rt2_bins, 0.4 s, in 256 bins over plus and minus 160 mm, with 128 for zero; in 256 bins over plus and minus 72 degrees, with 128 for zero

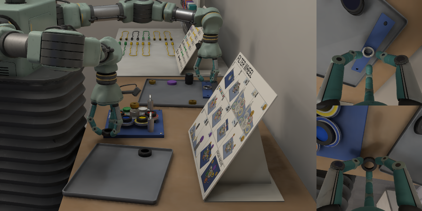R 367 -148 40, 0 -1 -100, -8 -100 1, 32, tips 0 -24 146, 21 12 146, -21 12 146. L 622 422 58, 0 0 -100, 40 92 0, 37, tips 0 27 147, 23 -13 146, -22 -13 146. Base. Camera 753 -1381 573, -17 93 -33, 98 19 1

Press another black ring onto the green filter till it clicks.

0 111 192 149 128 128 145 223 128 128 128 128 128 128 128 128 128 128 128 128 128 128 128 189 128 128 128 128 128 128 128 128 128 128 128 128
